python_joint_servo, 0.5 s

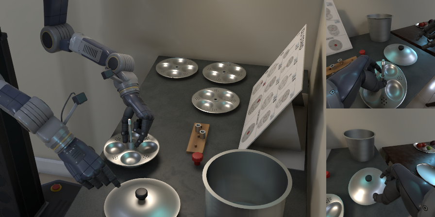R joints 30 -2 0 100 24 -58 10, 471 -313 112, 29 41 -87, 82 -57 0, 34, tips 14 13 124, 15 81 125, 6 43 74, -10 40 66, -21 39 60. L joints -78 11 57 80 19 -43 11, 440 -100 59, -11 -57 -82, -98 18 0, 12, tips 15 -27 125, 15 -66 126, 7 -43 69, -10 -40 61, -22 -39 55. Torso joints 679. Base. Camera 898 -1080 884, -29 78 -55, 94 33 -3
right.servo_j([0.529, -0.030, -0.005, 1.749, 0.420, -1.014, 0.174])
right.gripper.move(0.034)
right.move_thumb(0.014, 0.013, 0.124)
right.move_index(0.015, 0.081, 0.125)
right.move_middle(0.006, 0.043, 0.074)
right.move_ring(-0.010, 0.040, 0.066)
right.move_little(-0.021, 0.039, 0.060)
left.servo_j([-1.370, 0.185, 0.994, 1.395, 0.337, -0.749, 0.196])
left.gripper.move(0.012)
left.move_thumb(0.015, -0.027, 0.125)
left.move_index(0.015, -0.066, 0.126)
left.move_middle(0.007, -0.043, 0.069)
left.move_ring(-0.010, -0.040, 0.061)
left.move_little(-0.022, -0.039, 0.055)
torso.move(0.679)
base.move(0.000, 0.000, 0.000)

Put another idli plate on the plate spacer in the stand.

right.move_thumb(0.015, 0.013, 0.124)
right.move_middle(0.006, 0.043, 0.075)
left.servo_j([-1.345, 0.147, 0.991, 1.564, 0.342, -0.903, 0.221])
left.gripper.move(0.023)
left.move_thumb(0.015, -0.020, 0.125)
left.move_index(0.015, -0.073, 0.126)
left.move_middle(0.007, -0.043, 0.074)
left.move_ring(-0.010, -0.040, 0.065)
left.move_little(-0.022, -0.039, 0.058)
